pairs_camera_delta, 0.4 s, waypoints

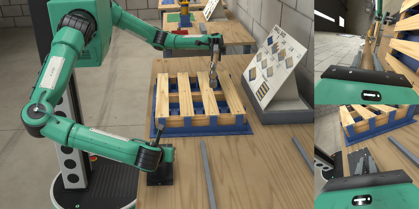R 29 169 1240, 28 2 96, 96 7 -28, 14. L 265 -222 1509, -17 45 -88, 6 89 45, 32. Base. Camera 749, -6 -89 -45

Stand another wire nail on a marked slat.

R: position x=+5 y=-1 z=+16 rotation rx=+0.0 ry=-0.5 rz=-0.2 | L: position x=+0 y=-3 z=-1 rotation rx=-2.5 ry=+0.0 rz=+0.5 grip=-32 | base forward=+0 left=+0 turn_left=+0.0
